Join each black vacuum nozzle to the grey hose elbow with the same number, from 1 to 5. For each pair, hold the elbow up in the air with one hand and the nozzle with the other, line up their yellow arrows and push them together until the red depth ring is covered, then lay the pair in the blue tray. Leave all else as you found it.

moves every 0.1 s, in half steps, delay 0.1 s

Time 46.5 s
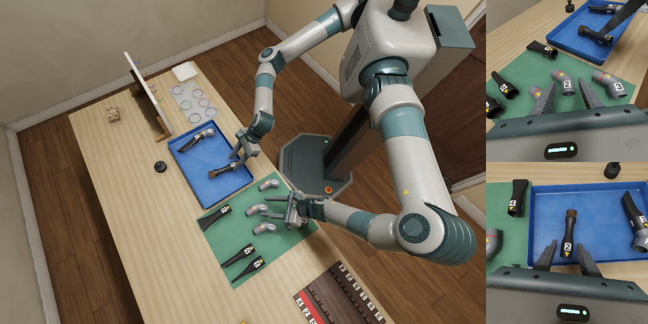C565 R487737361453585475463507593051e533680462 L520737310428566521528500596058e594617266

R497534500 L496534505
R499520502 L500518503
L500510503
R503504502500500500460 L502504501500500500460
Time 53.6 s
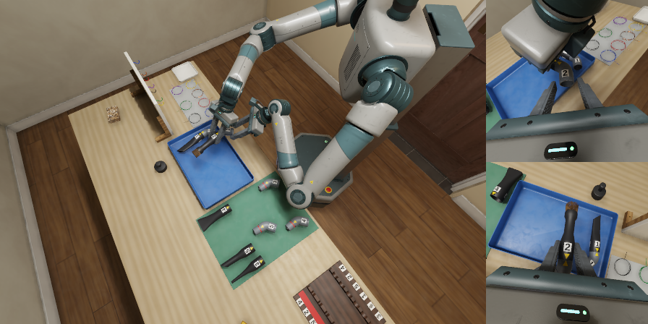C565 R464723386464588469433499574036e523666485 L488720393431572506512503599054e556707315

R414572499496494512500 L516486403500486497500
R426588500496494512500 L487494375504486505497
R453596500 L475500361506484512500
R478584504 L482502354506484509500
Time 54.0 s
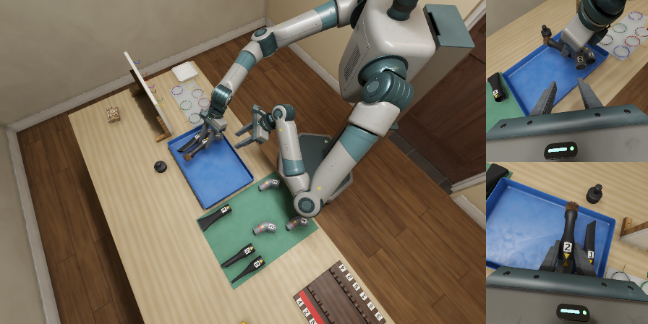C565 R451735385461586466431497572036e525669479 L491718378432573501504502600051e561703307

R495560504 L501502352505482506500e598414378
R500532503500500503500 L517502350502480501500e596400384
L532504350501480498500e597386393
L542504350500478497500
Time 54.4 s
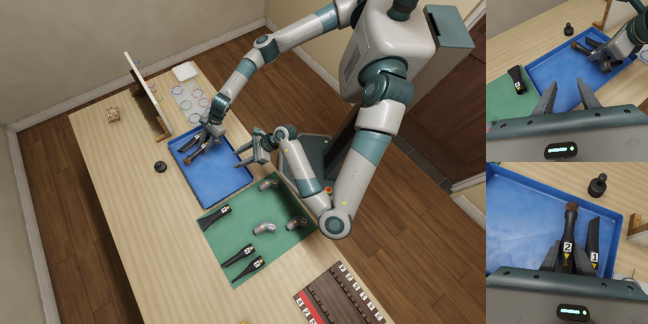C565 R449745386459585466431495572036e528675476 L490719354430571496494499600051e576690286

R503500502 L552506350501478496500
L555504359501478496500
L551502372501480496500
L545502387501482496500
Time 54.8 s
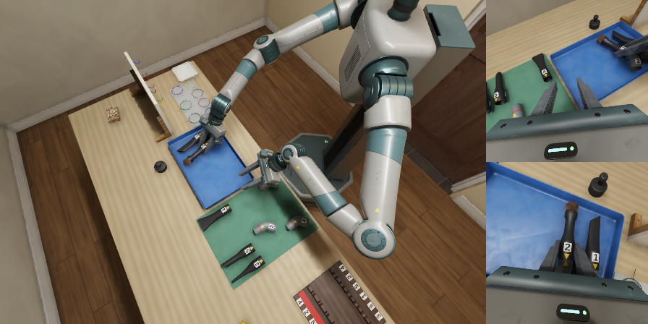C565 R449745385459585466431495572036e528675475 L498721330432573489482499598051e590665270

L542504384501482496500e475262487
L539506375501480496500
L538504359499478494500
L537504349500476493500
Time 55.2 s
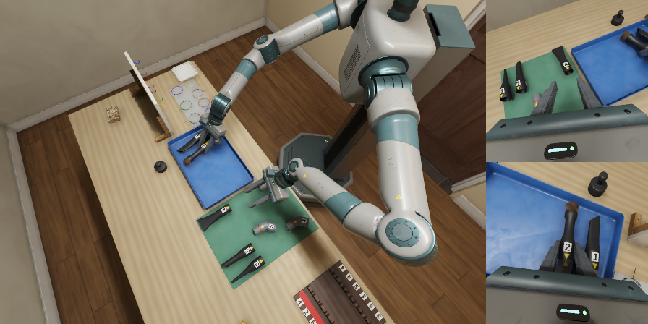C565 R449745386459585466431495572036e528675476 L504722311435574483473498596051e589628266

L534504344500476493500
L530504342502474494500
L528504342502474494500
L527506344502476494500
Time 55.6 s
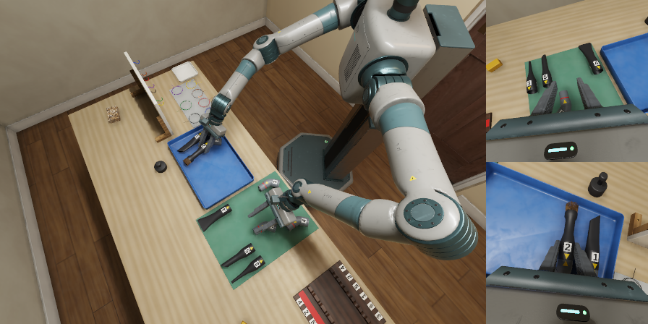C565 R449745386459585466431495572036e528675476 L509723287440576475460499592051e589606269

L523506349499478494500
L522508360499478494500
L516516389500482497500
L511526424500488497500
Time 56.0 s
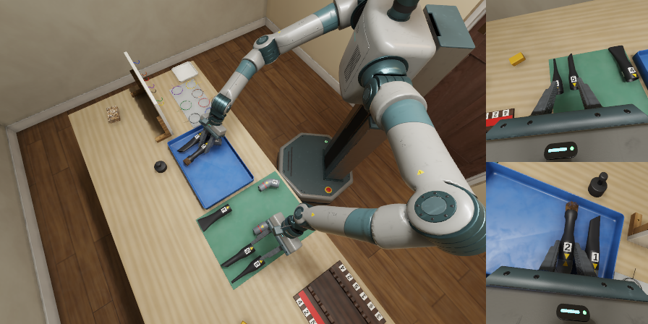C565 R449745386459585466431495572036e528675476 L512725263446578469449499586051e591599271

L506530457
L501526481
L501516496
L500508500
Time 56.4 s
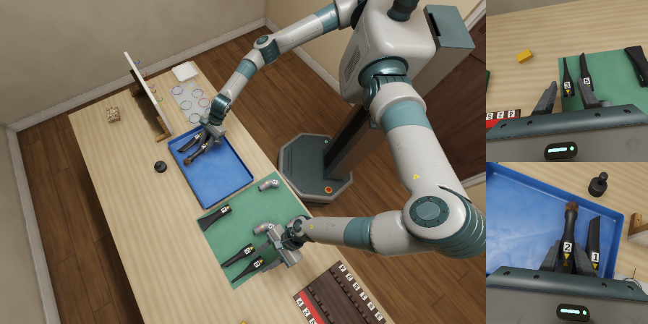C565 R449745386459585466431495572036e528675476 L512729255448579467446500584051e591602270

hold
hold
hold
R502496501500500500511 L498532496500498500500
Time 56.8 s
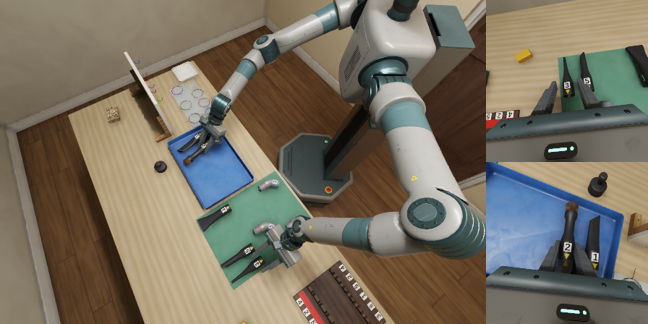C565 R449745386459585466431495572036e528675476 L512730255448579467446500584051e590604269

L490564493
L489584492
R502494501 L490576493
R505470504 L497552498
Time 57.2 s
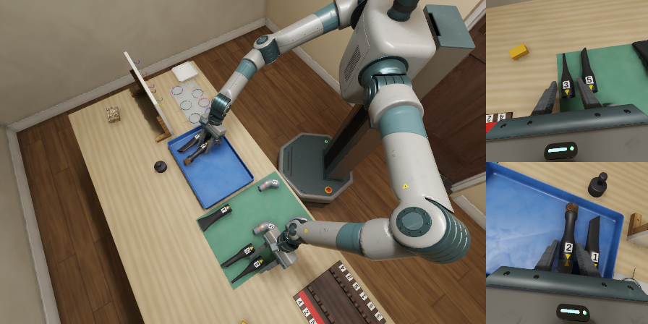C565 R449745386459585466431495572047e528675476 L510740254449579466445500584051e590612267

R508440506 L500528500
R516408512
R529392518497504500500 L503502502499500502460
R557408534497512500500 L503500502500500500460
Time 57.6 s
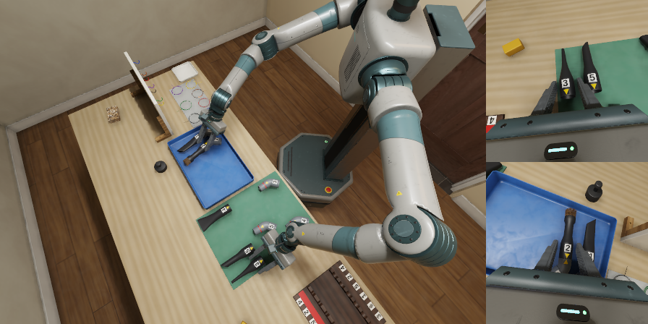C565 R450736386459585466431495572047e526672479 L510745254449579466445500584049e590620266

R590438550497520500504 L503498502500500500464
R616466564496528499500
R629482571496530499500 L502494501
R635488573494532501500 L502476501
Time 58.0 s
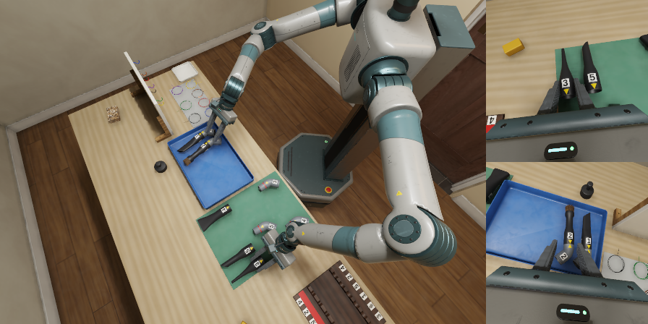C565 R463726394455584469439496579051e525670492 L510745254448579466445500584036e590621266

R636492574494532501500 L502454504
R636494574496534499500 L499426514
R629496571494532498500 L497410532
R599508554496524499500 L488424568500504500500
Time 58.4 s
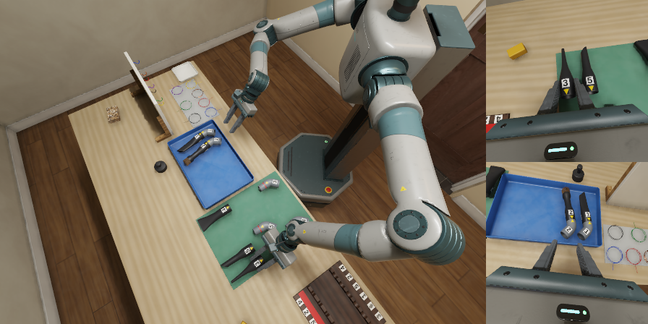C565 R484724405449583475454498589051e529677505 L510739255448579466445500584036e589615267

R565522537498516499500 L479450601500506500500
R532530518 L471478629500508500500
R513532507 L468494643500508500500
L467500651500508500500e498604482
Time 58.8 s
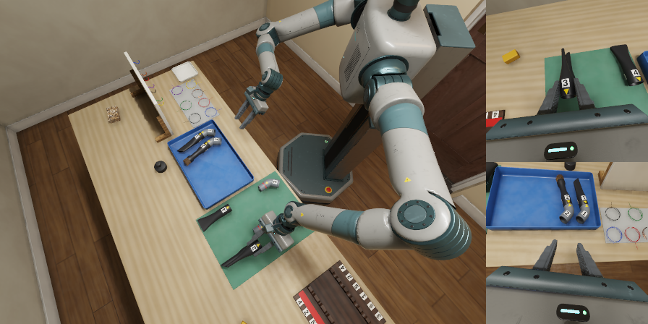C565 R494728411447582479462500592051e532683509 L506731270448579467448500585036e587608269

L469500653502508501500e516646477
L470496644502508501500
L474496634500508503500e538720495
L474498632499508502500e527742517
